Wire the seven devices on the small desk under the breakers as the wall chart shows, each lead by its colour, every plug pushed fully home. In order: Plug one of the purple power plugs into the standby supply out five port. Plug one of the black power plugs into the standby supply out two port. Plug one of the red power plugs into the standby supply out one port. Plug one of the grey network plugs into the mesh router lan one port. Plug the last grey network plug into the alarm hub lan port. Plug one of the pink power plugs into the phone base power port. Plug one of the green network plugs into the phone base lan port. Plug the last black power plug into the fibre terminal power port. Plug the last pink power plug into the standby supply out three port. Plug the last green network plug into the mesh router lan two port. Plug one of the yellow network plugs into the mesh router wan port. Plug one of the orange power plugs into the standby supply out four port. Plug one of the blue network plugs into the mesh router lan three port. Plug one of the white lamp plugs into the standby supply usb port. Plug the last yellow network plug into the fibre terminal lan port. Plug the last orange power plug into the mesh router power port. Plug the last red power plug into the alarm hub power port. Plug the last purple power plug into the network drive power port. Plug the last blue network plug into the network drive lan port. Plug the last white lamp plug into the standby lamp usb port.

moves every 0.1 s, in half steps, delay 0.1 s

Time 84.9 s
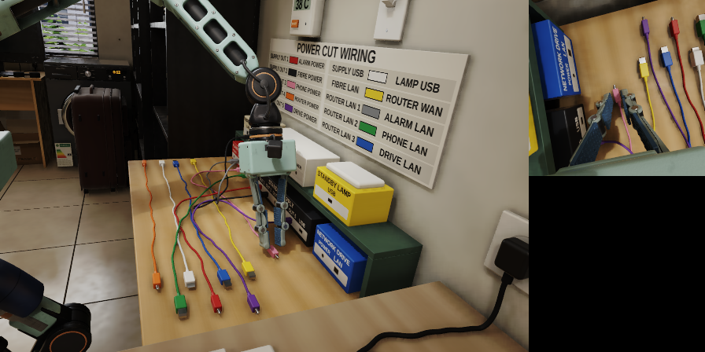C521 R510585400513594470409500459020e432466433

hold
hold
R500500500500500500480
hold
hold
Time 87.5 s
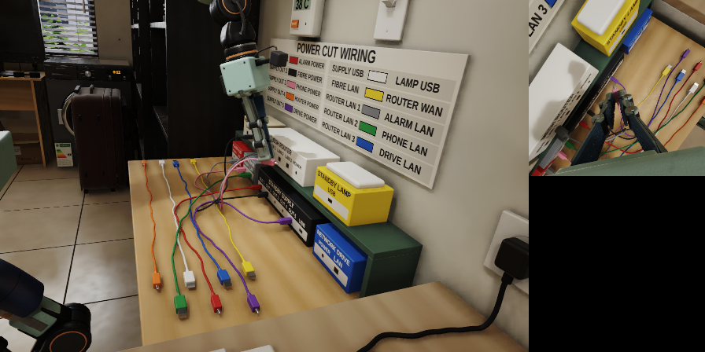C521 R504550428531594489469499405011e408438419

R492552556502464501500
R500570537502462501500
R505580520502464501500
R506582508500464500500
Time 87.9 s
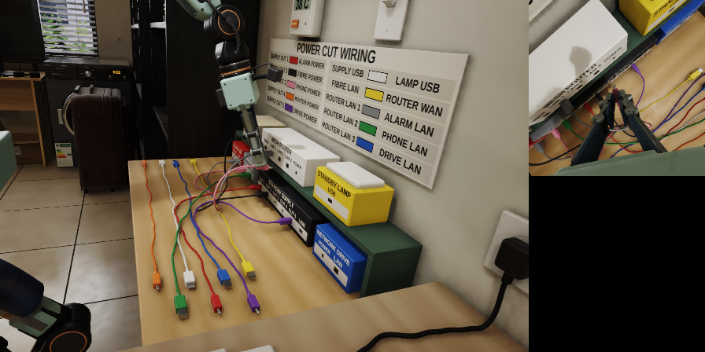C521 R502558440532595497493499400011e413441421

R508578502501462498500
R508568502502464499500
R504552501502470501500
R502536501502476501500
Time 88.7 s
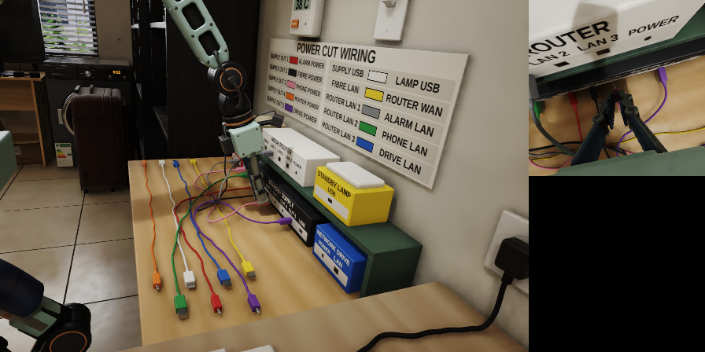C521 R504582443531594512535500406011e430449414

hold
hold
hold
R506500502
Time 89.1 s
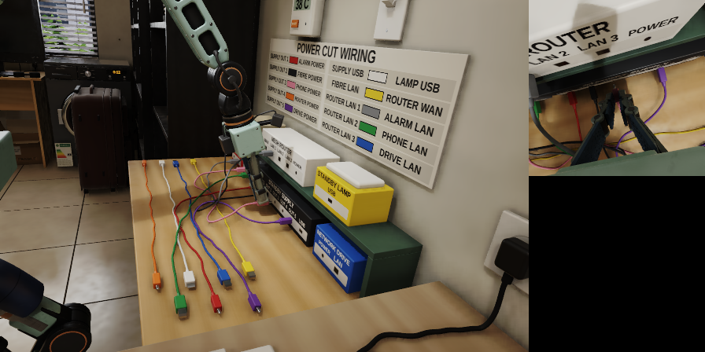C521 R504582443531594511535500407011e430449414

R510502501
R512502501
R512500503
R513500506
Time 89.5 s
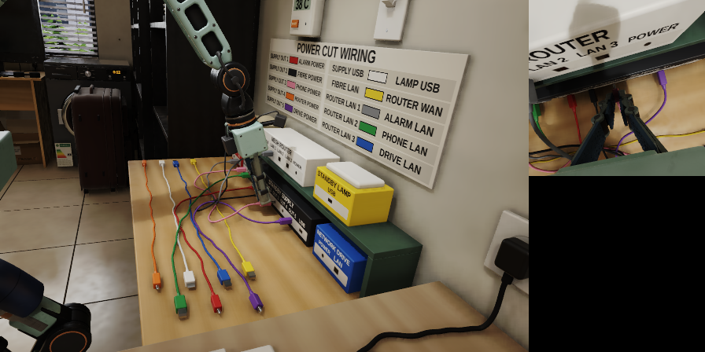C521 R506582443531594511535500406011e431450414

R515500506500502500500
R519500507
R523500509
R521500508
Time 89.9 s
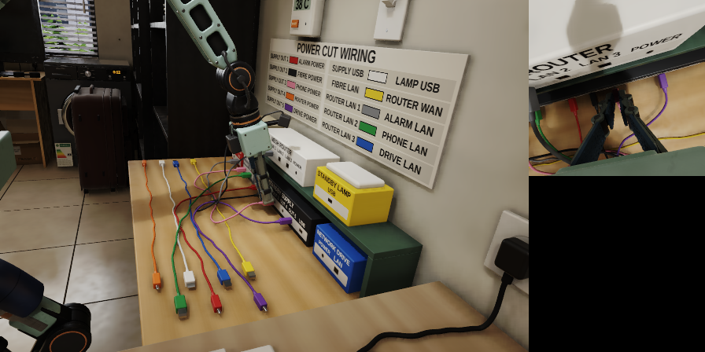C521 R507582444529595510535500406011e432451415

hold
R504500501
R496500499
R494500498
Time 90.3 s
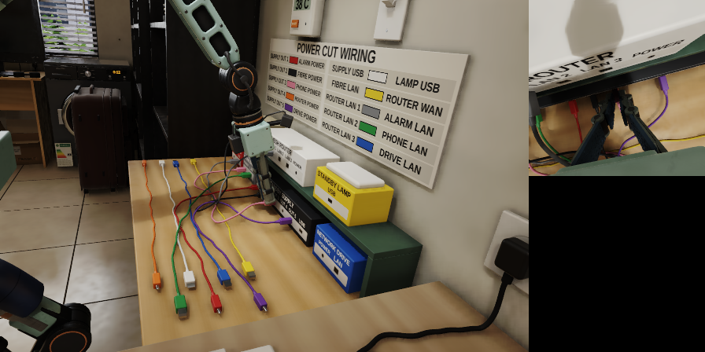C521 R508582444529595511535500406011e432451415

hold
hold
R496498499499500502515
R496498499499500502513
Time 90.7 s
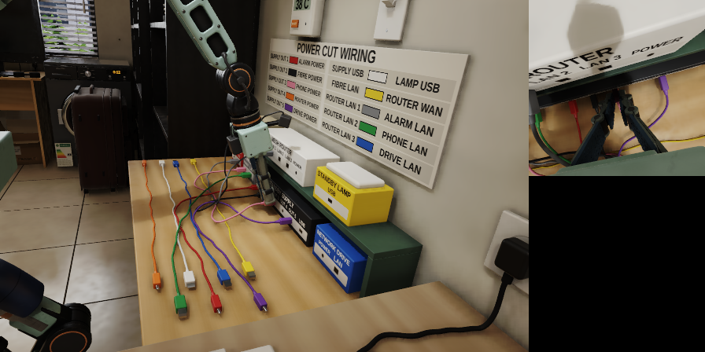C521 R508583444531594511535500406011e432451415

hold
hold
R498486499
R498458499500502500500
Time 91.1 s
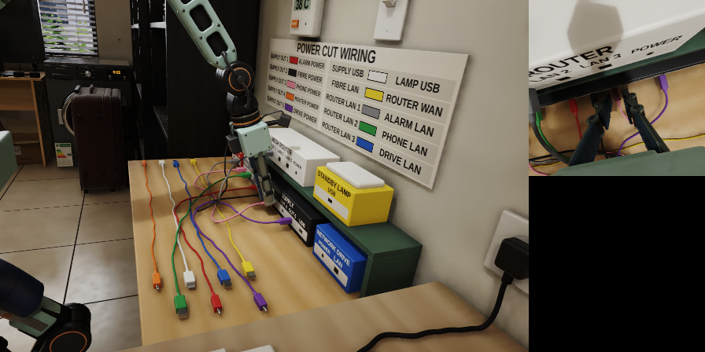C521 R508582444530595511535500406024e432451415

R496428499500512500500
R495406496500526500500
R489398488500534500500
R485398473500538500500e427460508
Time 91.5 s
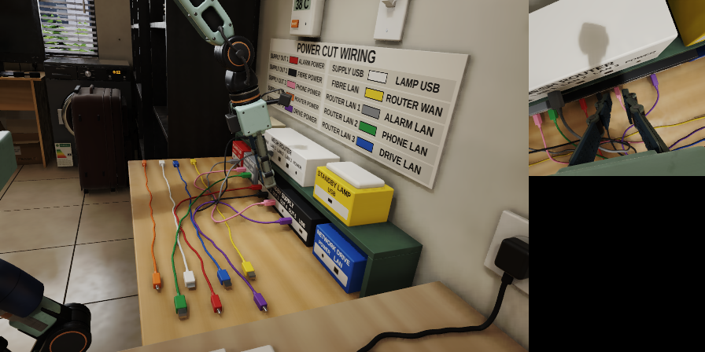C521 R507568443531595508525500403024e423444415

R478422446498540499500e436464498
R469456420498540499500e451470484
R464486400499540502500e462476479
R461502395499540502500
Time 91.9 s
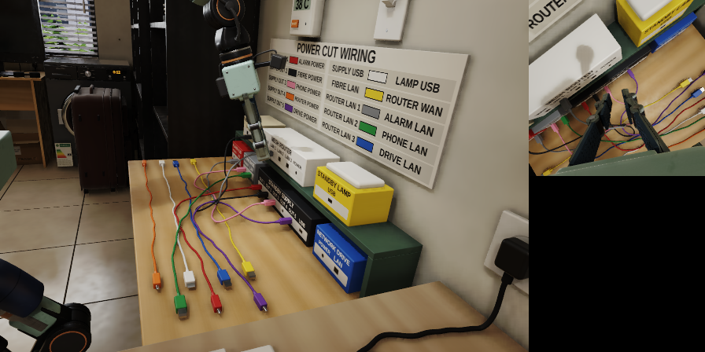C521 R503552435533594500500500400024e409435413

R463508398498538501500
R461510395498538501500
R462508393498540499500
R461508395498540499500
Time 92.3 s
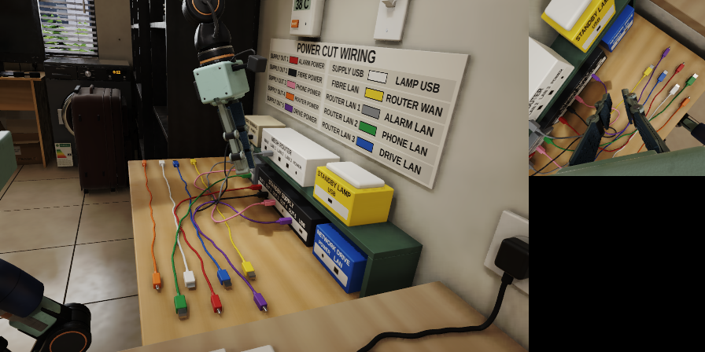C521 R493552410531595490468500405024e403431408

R461508395499540502500
R461508395499540502500
R461508395498538501500
R461510397498538501500
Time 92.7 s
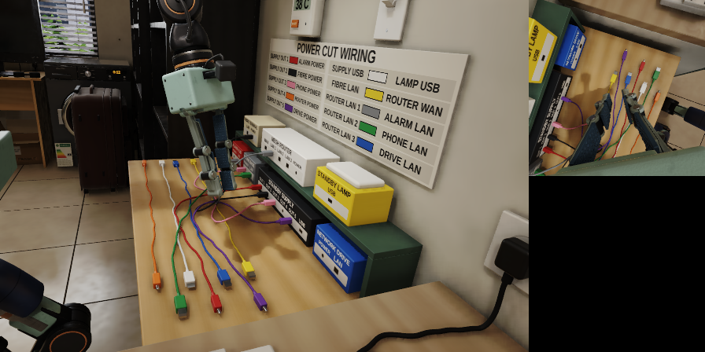C521 R485554387526595481441501419024e401429404

R466522403498538499500
R469544412498540499500
R475564435498538501500
R485578465499538502500
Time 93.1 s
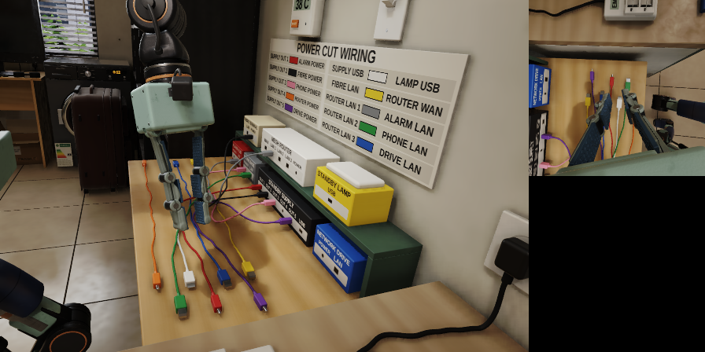C521 R476559365520595474420500440024e405430403

R493574488500534500500
R499558498498528499500
R500534500500518500500
R500514500500508500500
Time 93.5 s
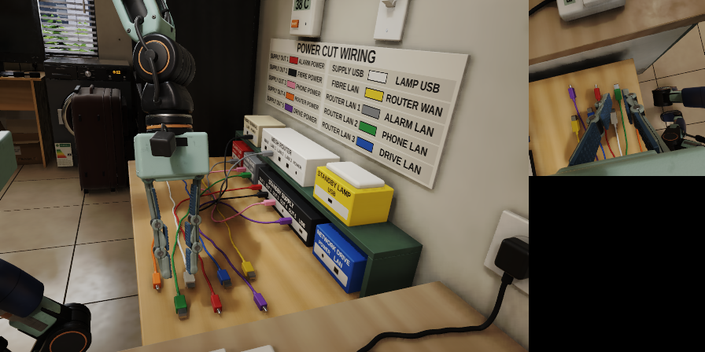C521 R474575360512594469407499463024e420440411

hold
hold
hold
hold
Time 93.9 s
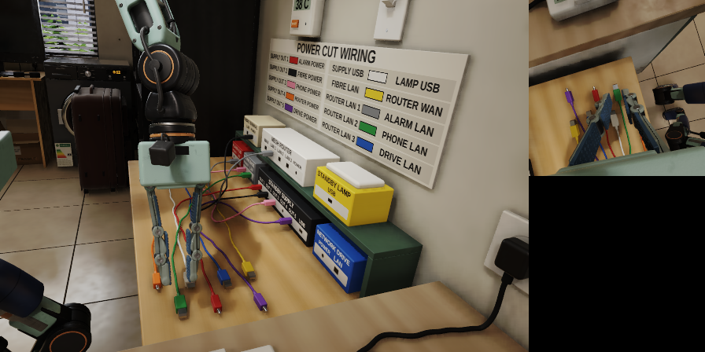C521 R474577360510594469406499466024e422441412

R501516502501500498500
R501532502
R502540501
R500536500
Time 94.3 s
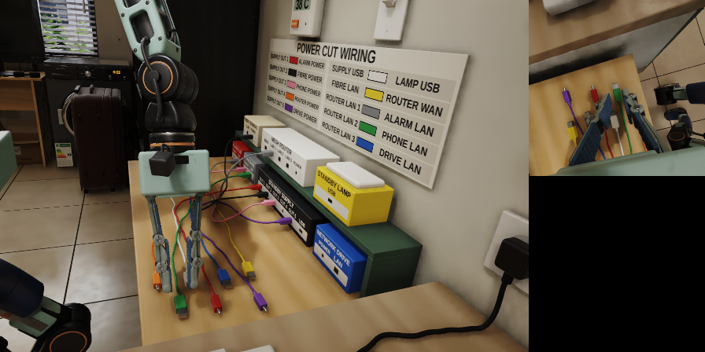C521 R475581361511594469406500466024e424443412

R500528500
R500518500
R500508500
hold
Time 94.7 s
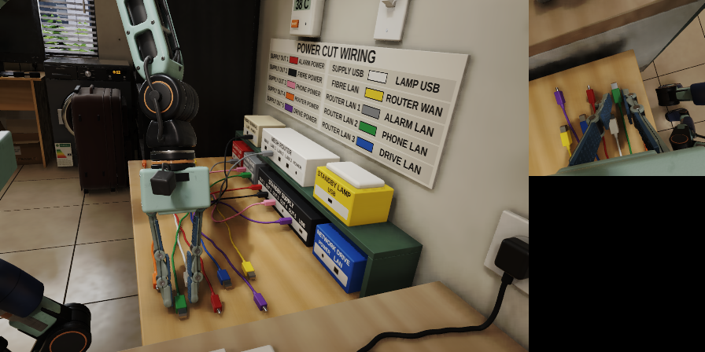C521 R475587361511594469406500466024e429446411

hold
R500500500500500500476
hold
hold
hold
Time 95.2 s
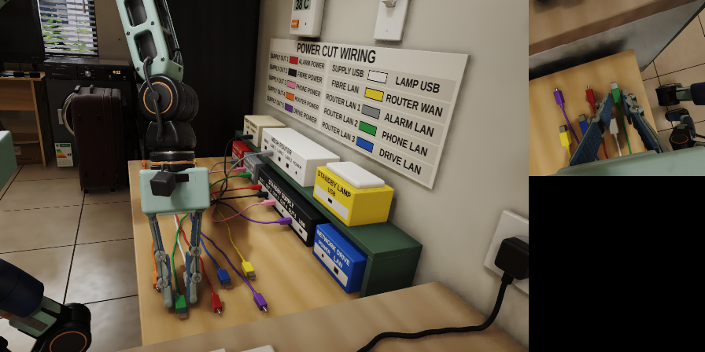C521 R475587361511594469406500466022e429447411

hold
hold
hold
hold
R500474500500498500500
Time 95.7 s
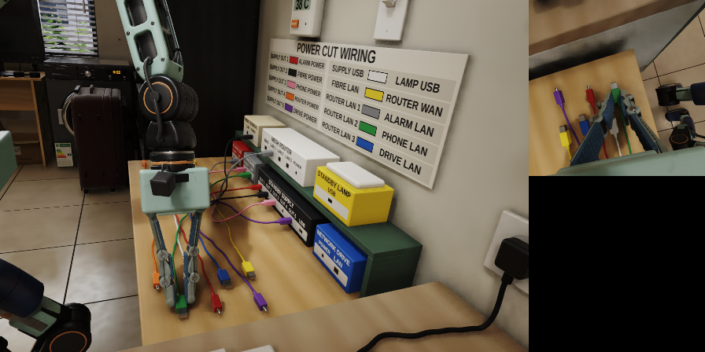C521 R475587361511594469406500466015e429447411

R500444500500494500500
R499418502502482501500
R502404501500472500500
R501398502500466500500
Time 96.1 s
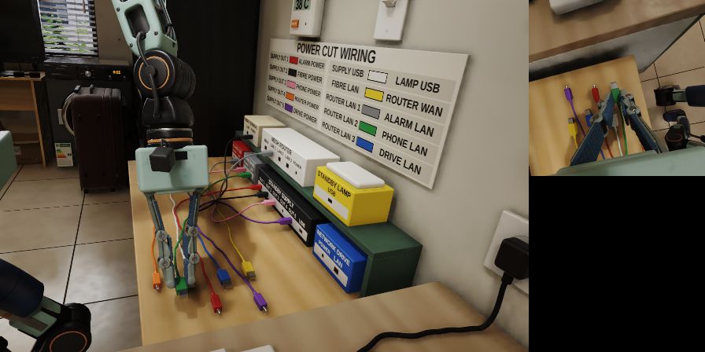C521 R475576361514595471408501460015e420439409

R503402511498464501500
R508414536498464501500
R515432563498466501500
R521460585498466501500
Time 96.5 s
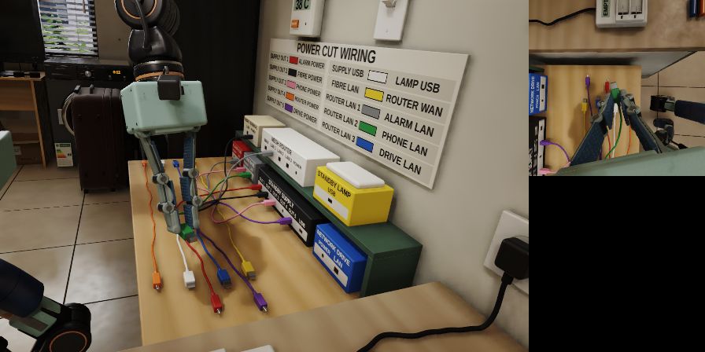C521 R475557363520595475420501440015e400428400

R522486596500464500500
R525496603500464500500
R523498602500464500500
R523500602502464501500
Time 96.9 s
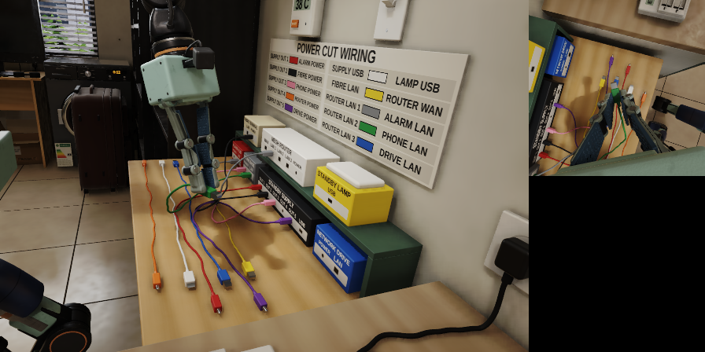C521 R480549384527594480441500419015e395426400

R523500602502464501500
R523500600502466499500
R523500602502464499500
R523500602502464501500
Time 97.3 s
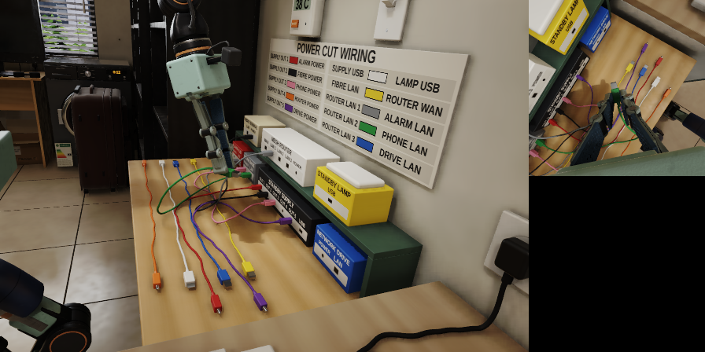C521 R485549407531594488465499406015e396428405

R521500600500464500500
R521500602500464500500
R523500602502464499500
R528506598502466499500
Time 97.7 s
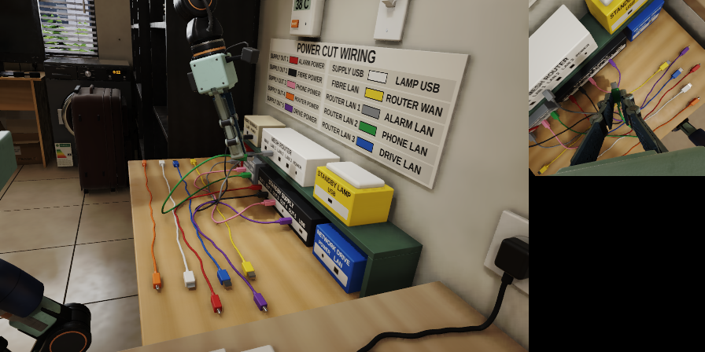C521 R490550426532595495489499401015e400431411

R534514593502464501500
R541528576500464500500
R545538554502466499500
R541538532502470499500
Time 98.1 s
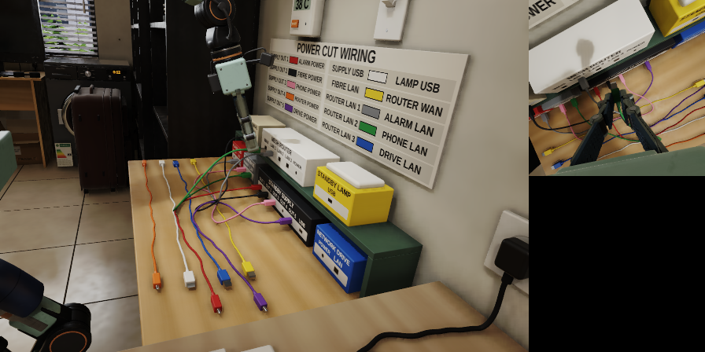C521 R498553449531595505519499402015e409437417

R530528513502478499500
R515516504502488499500
hold
R501500498
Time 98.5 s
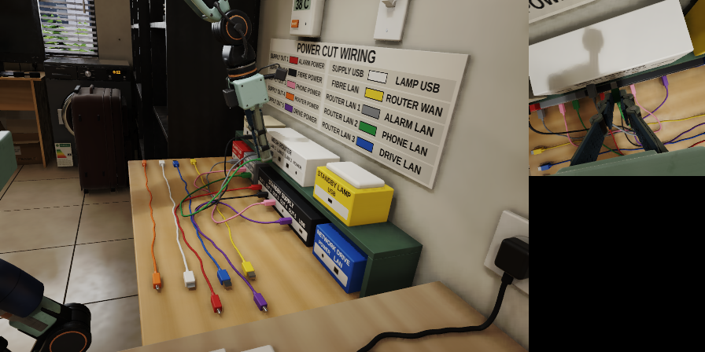C521 R504559454531595511535500406015e418441417

hold
hold
R504500501
R508500500498500499500
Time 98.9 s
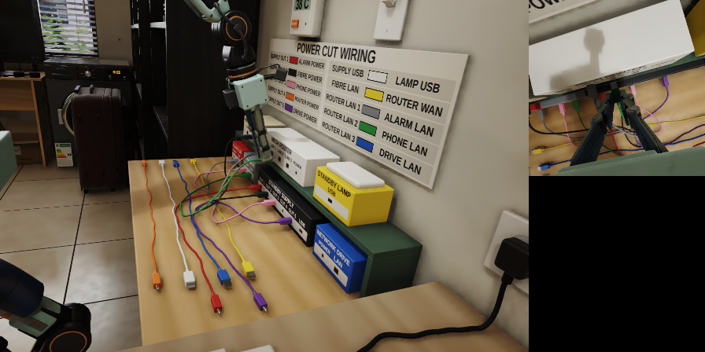C521 R504559454531594511535500406015e418441417

R512500501
R512500503
R515500506
R521498508
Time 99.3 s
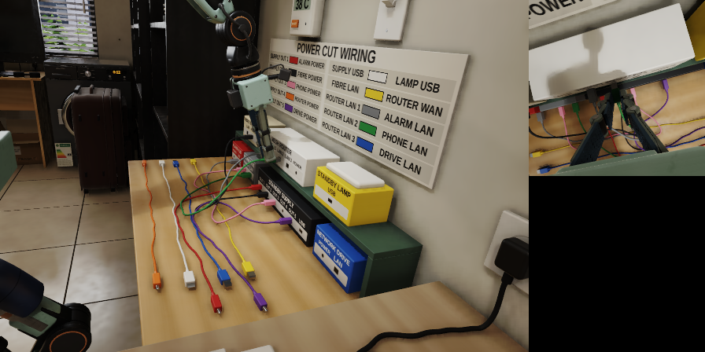C521 R506559454531595511535499406015e419443418

R525498507
R525498507
R523500509
hold
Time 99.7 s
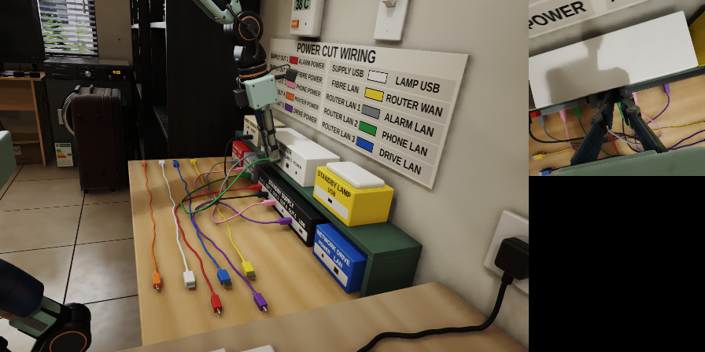C521 R509559456529595510535499406015e422445419

R510500503
R501500498
R497500497
hold
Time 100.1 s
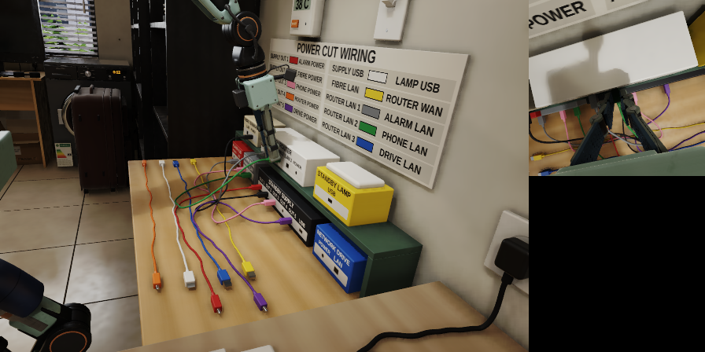C521 R509559456531595511535499406015e421444418

hold
R499498498500500500515
R499498498500500500509
hold
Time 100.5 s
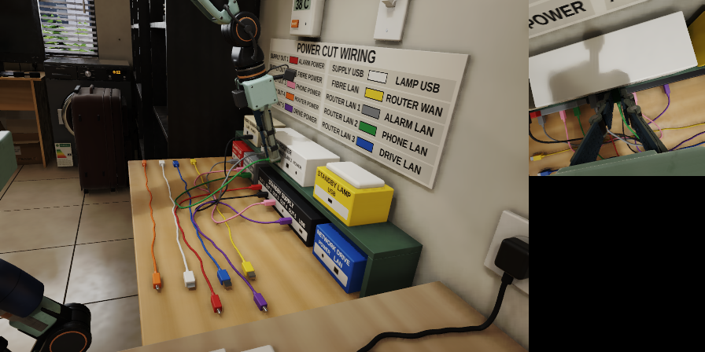C521 R509559455531594511535499407017e421444418

hold
R496496499
R487480494500502500500
R477464485500508500500
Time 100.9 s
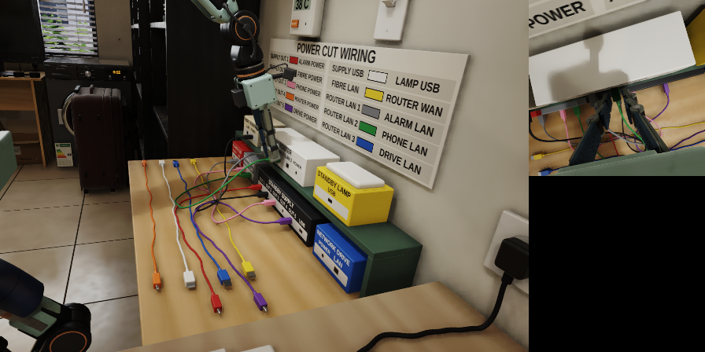C521 R509559455531594511535499406024e420444418

R473456465500522500500
R472460444499534502500
R479474427499538502500
R490488420500540500500
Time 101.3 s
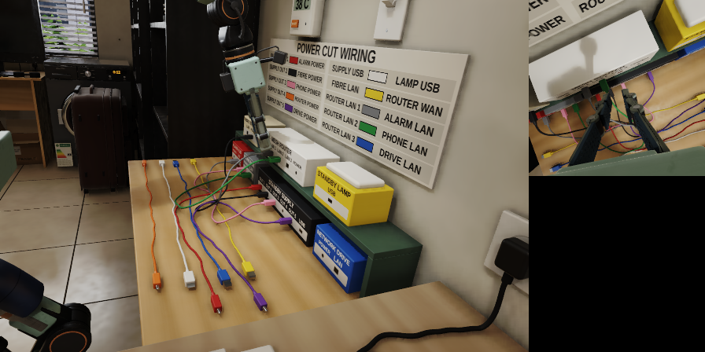C521 R503550446532594505517500402024e412437415

R495498417500540500500
R497500416498538501500
R497502416498538501500e491498504
R498502418500540500500e493500504
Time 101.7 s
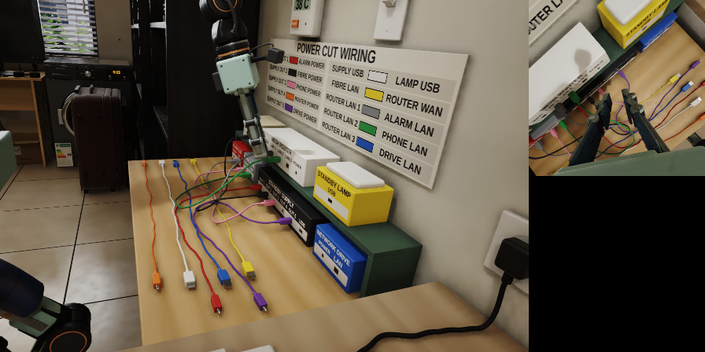C521 R501549427533594496488500401024e407434412

R497502418500540500500
R497500418499538502500
R497500418498538501500
R497502418498538499500
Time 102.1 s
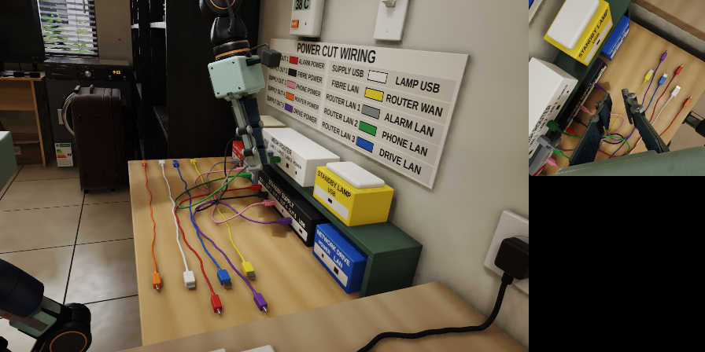C521 R500549409529595487459500409024e407434412

R496506420500538500500
R496516420500540500500
R497534430498540499500
R499554446498538501500
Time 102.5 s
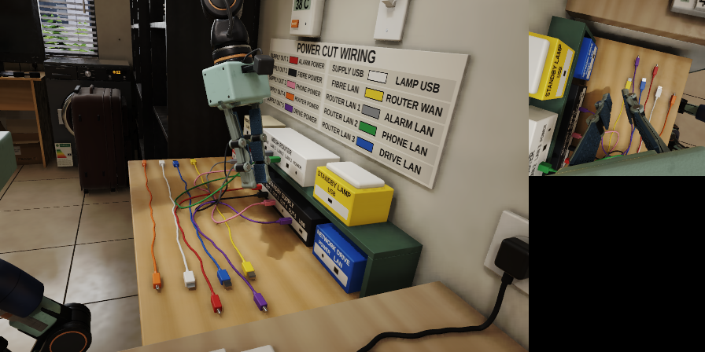C521 R500552392524595479434500425024e409435412

R499568466499538502500
R500576485500538500500
R499572496499538498500
R498562499499536498500
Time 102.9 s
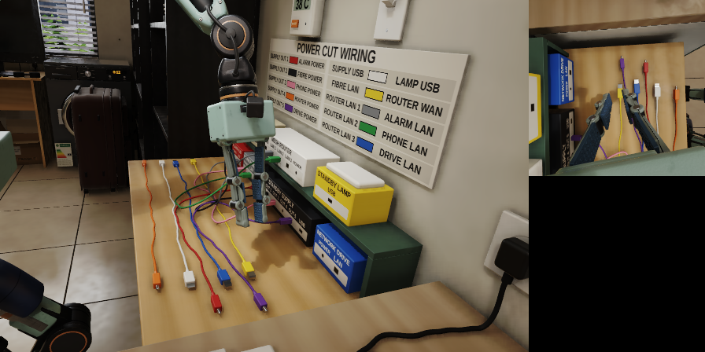C521 R499567385516595472415499448024e420444420

R498548499500530500500
R500532500502522501500
R500514500
hold
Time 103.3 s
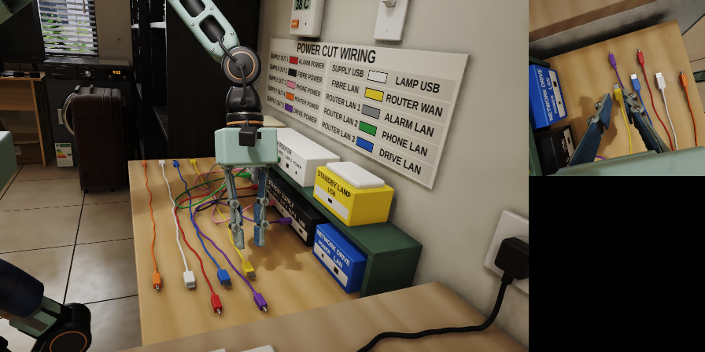C521 R499576385510595469406499466024e426454426

R500500500500500500500
hold
hold
R500514500499500498500
